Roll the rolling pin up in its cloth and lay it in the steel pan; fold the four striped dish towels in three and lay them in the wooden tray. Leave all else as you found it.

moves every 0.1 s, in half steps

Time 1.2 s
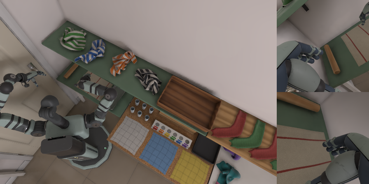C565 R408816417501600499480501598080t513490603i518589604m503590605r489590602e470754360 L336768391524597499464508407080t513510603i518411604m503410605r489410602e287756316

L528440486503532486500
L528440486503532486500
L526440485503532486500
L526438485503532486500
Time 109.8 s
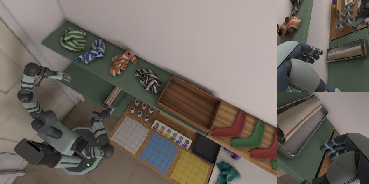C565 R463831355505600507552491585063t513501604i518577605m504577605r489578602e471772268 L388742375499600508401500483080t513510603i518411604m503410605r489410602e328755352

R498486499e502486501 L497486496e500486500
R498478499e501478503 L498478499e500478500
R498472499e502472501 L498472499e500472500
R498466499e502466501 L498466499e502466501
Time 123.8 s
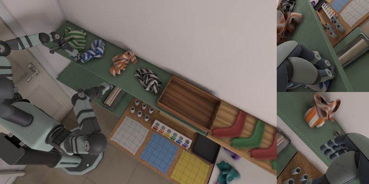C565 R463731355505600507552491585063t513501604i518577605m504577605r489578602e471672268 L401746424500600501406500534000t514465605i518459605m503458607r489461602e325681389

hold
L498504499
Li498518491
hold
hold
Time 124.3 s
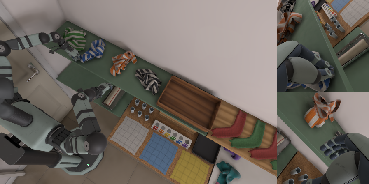C565 R463731355505600507552491585063t513501604i518577605m504577605r489578602e471672268 L401746424500600501406500534000t513464605i518459605m502458607r490462602e325681389

L498502499
hold
hold
hold
L498504499
hold
L498502499
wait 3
L498484495
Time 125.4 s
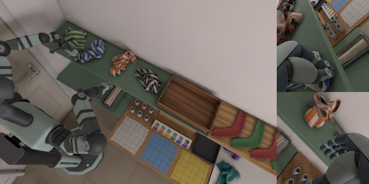C565 R463731355505600507552491585063t513501604i518577605m504577605r489578602e471672268 L401746424500600500406500534000t513464605i518459605m502458607r490462602e325681389

L500464491
L502452488
L500452487
L500452487
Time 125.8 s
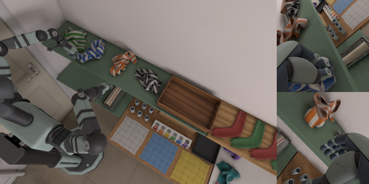C565 R463731355505600507552491585063t513501604i518577605m504577605r489578602e471672268 L401737422500600500406499534000t513464605i518458605m502459607r490462602e324678387

L500454487
L500472491
hold
L498498499
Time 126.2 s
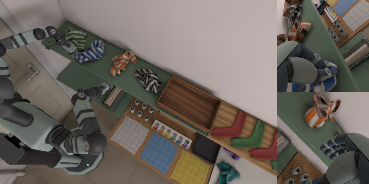C565 R463731355505600507552491585063t513501604i518577605m504577605r489578602e471672268 L401732421500600501406499534000t513464605i518458605m502459607r490462602e324676385

hold
hold
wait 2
R501494503506486501500e525526491 L503478495497496496500
R503490506511472501500e547552480 L506458494493492492500
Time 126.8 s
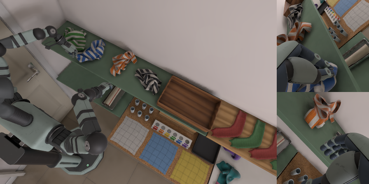C565 R463730355504600509549490587063t513501604i518577605m504577605r489578602e472673267 L401731421501600500406501533000t513464605i518458605m502459607r490462602e323675385

R508490506512466502500e552566476 L509448491492490489500
R506490506512466502500e545566479 L512448491492490489500
R505490507512466502500e542566482 L511448492494492490500
R504490509513468500500e535562485 L507448495493492492500
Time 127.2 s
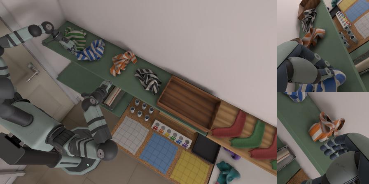C565 R464729357500599517529484594063t513501604i518577605m504577605r489578602e482687262 L404721420507600495404508527000t514464605i518458605m502459607r490462602e321675384

R504490509513468500500 L506448494491490491500
R504490509512466502500 L506448492492490489500
R502490508512466502500 L506448492494492490500
R504490509512466502500 L506448492494492490500
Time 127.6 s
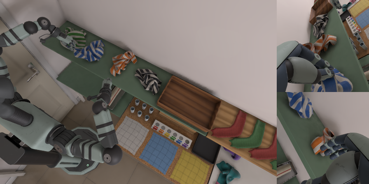C565 R465727360492596526503474597063t513501604i518577605m504577605r489578602e487697258 L406709419515598490403517519000t514464605i518458605m502459607r490462602e319675383

R504488509512466502500 L510450490492492489500
R504490509512466502500 L512452491493492487500
R504490509513466500500 L513452489496494486500
R504490509513468500500 L511452488496494486500
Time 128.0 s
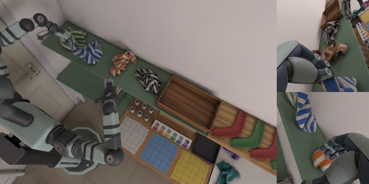C565 R466724363484593532479465591063t513501604i518577605m504577605r489578602e488702257 L410699417524596487404526513000t513464605i518458605m502460607r490462602e318675383

R504490509514468503500 L510450485496492486500
R506490510514466503500 L512452486495492488500
R506490510513466500500 L512452486495494488500
R503490511513466500500 L513452489496494486500
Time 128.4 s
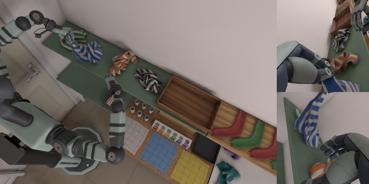C565 R468722365474590536459456580063t513501604i518577605m504577605r489578602e489703260 L413689414533593485406535507000t513464605i518458605m502460607r490462602e318674383

R503490511512466502500 L511452488496494486500
R503490511511468501500 L511452488494494486500
R503490511512468502500 L512452486494494486500
R501490510512468502500 L509456487495494488500
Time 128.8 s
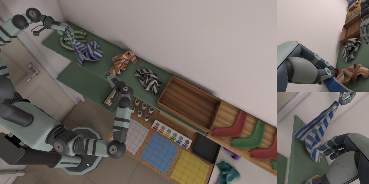C565 R469720368464586536442449563063t513501604i518577605m504577605r489578602e490702266 L416678412543589483410544502000t513464605i518458605m502460606r490462602e318674382

R502494505507480499500 L505470491498496492500
R500496500503494499500 L500488496499498497500
hold
R495498497
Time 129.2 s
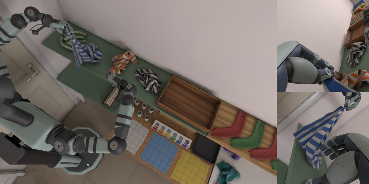C565 R469720369460585535436447556063t513501604i518577605m504577605r489578602e490702269 L418675411546587483412547499000t513464605i518458605m502460606r490462602e318673382

R495498497500500500500
hold
R498500499 L497502501
hold
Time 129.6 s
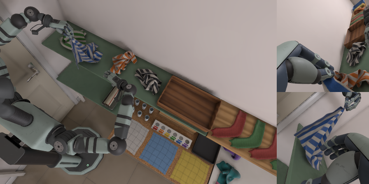C565 R469720369460585535437447556063t513501604i518577605m504577605r489578602e490702269 L417675411546587483412547499000t513464605i518458605m502460606r490462602e318674382

L496500500
R496498498
hold
hold
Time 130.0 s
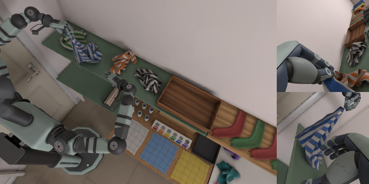C565 R469720369460585535437447556063t513501604i518577605m504577605r489578602e490702269 L417675411546587483412547499000t513464605i518458605m502460606r490462602e318674382

hold
hold
hold
hold
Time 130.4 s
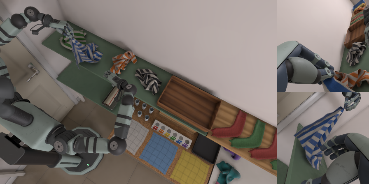C565 R469720369460585535437447556063t513501604i518577605m504577605r489578602e490702269 L417675411546587483412547499000t513464605i518459605m502460606r490462602e318674382

hold
hold
hold
hold
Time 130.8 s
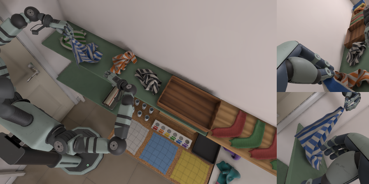C565 R469720369460585535437447556063t513501604i518577605m504577605r489578602e490702269 L417675411546587483412547499000t513464605i518459605m502460606r490462602e318674382

hold
hold
R477502508491510509500t500501500i500497501r500499500
R458504518482520517500t500505500i500494501m500496500r500496500
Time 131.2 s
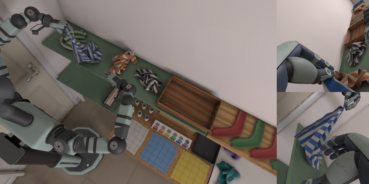C565 R468720369459585534439447559063t513501604i518576605m504577605r489578602e490702269 L417675411546587483412547500000t513464605i518459605m502460606r490462602e318674382

R451506524478524520500t500508500i500491500m500492500r500492500
R452506522479524518500t500510500i500490500m500490500r500490500
R450508521476524519500t500503500i500500499m500499500r500494500
R452508522478524520500t500512499i500495499m500497499r500494500
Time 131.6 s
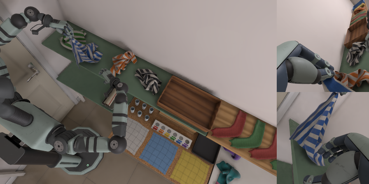C565 R459721374454584529456450575045t513510604i518567605m504569605r489569602e490702271 L417675411546587483412547499000t513464605i518459605m502460606r490462602e318674382

R452508522478526520500t500501500i500497500m500497500r500498500
R452508522478526520500t500503500m500495500r500497500
R452506522479524518500t500502500m500499500
R452506522479524518500t501513498i500494499m500498499
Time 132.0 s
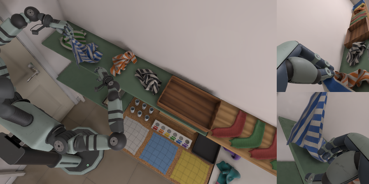C565 R449723379447581524478459589039t513514604i518564605m504566605r489565602e490700275 L417675411546587483412547500000t513464605i518459605m502460606r490462602e318674382

R453508520478524520500t500500501i500499500m500499500
R453510520478524520500t500497500i500501500m500498500
R455508521481526519500
R456508519482526520500t500497500
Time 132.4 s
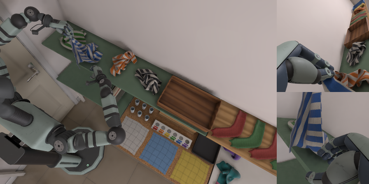C565 R438725384439576522502474597035t513516604i518563605m504564605r489565602e489697281 L417675411546587483412547499000t513464605i518459605m502460606r490462602e318674382

R463508514490528519500
R471510512495532518500e499504518
R475510509499534518500
R475510509499534520500
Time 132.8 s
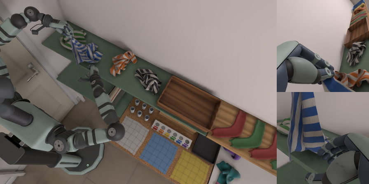C565 R431727388435569532527481594037t513514604i518564605m504564605r489565602e488697285 L417675411546587483412547499000t513464605i518459605m502460606r490462602e318674382

R475510509499534518500
R474510511499534518500
R473510513499534518500
R473510513499534518500
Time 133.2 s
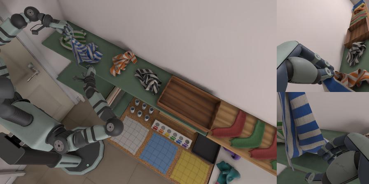C565 R426730391436560548552487585037t513514604i518564605m504564605r489565602e485694291 L417675411546587483412547499000t513464605i518459605m502460606r490462602e318674382

R472510510499534518500
R472510510499534520500
R472510510499534520500
R474510511499532518500
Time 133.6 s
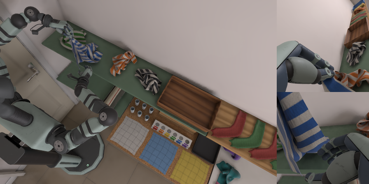C565 R421732394442553562572496569037t513514604i518564605m504564605r489565602e477686302 L417675411546587483412547499000t513464605i518459605m502460606r490462602e318674382

R484506505501522512500
R493500501
hold
hold
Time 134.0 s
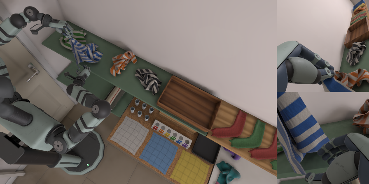C565 R419733395446550568578500562037t513514604i518564605m504564605r489565602e471682308 L417675411546587483412547499000t513464605i518459605m502460606r490462602e318674382

hold
hold
R500498496
hold
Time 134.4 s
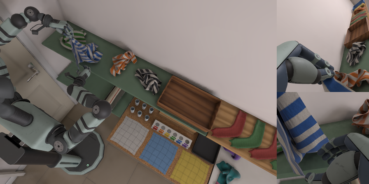C565 R419732395446550568578500562037t513514604i518564605m504564605r489565602e471682308 L417675411546587483412547499000t513464605i518459605m502460606r490462602e318674382

hold
R500500496
hold
hold
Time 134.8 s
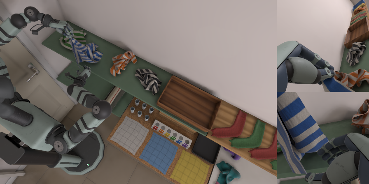C565 R419733395446550568578500562037t513514604i518564605m504564605r489565602e471682307 L417675411546587483412547499000t513464605i518459605m502460606r490462602e318674382

hold
hold
hold
hold
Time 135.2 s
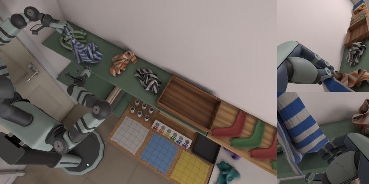C565 R419733395446550568578500562037t513514604i518564605m504564605r489565602e471682307 L417675411546587483412547499000t513464605i518459605m502460606r490462602e318674382

R489504503
R479512509
R476514515
R478514515e487512532
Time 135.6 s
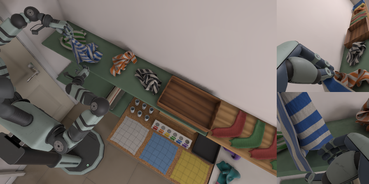C565 R416735397446550568578500562037t513514604i518564605m504564605r489565602e468682312 L417675411546587483412547499000t513464605i518459605m502460606r490462602e318674382

R478514515
R482514517
R483514518
R484514517
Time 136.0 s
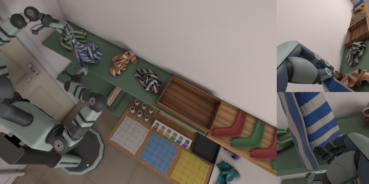C565 R412738401446550568578500562037t513514604i518564605m504564605r489565602e465684318 L417675411546587483412547499000t513464605i518459605m502460606r490462602e318674382

R488508509
hold
hold
hold
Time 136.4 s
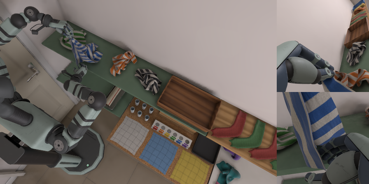C565 R411739403446550568578500562037t513514604i518564605m504564605r489565602e463685320 L417675411546587483412547499000t513464605i518459605m502460606r490462602e318674382

hold
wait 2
Rt500503500i500498500m500498500r500497500
Rt500505500i500496500m500496500r500495500
Rt500505500i500496500m500496500r500495500
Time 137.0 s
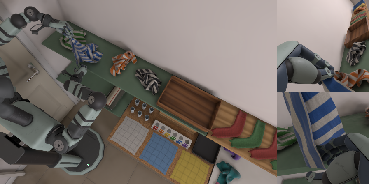C565 R411739403446550568578500562031t513517605i518561605m504561605r489561602e463685320 L417675411546587483412547499000t513464605i518459605m502460606r490462602e318674382

Rt500505500i500496500m500496500r500495500
Rt500504500i500496500m500496500r500495500
Rt500504500i500496500m500496500r500495500
Rt500504500i500496500m500496500r500495500
